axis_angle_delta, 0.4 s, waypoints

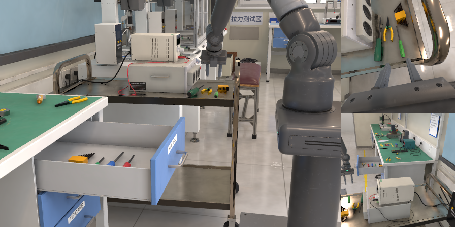R 409 -527 191, 6 -54 -84, -100 -10 -1, 44. Camera 200 1349 520, 21 -94 -27, -98 -21 0

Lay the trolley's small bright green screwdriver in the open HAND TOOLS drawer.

position: -0.8 -7.8 -11.0; rotation: 0.54 0.64 -0.54 1.0
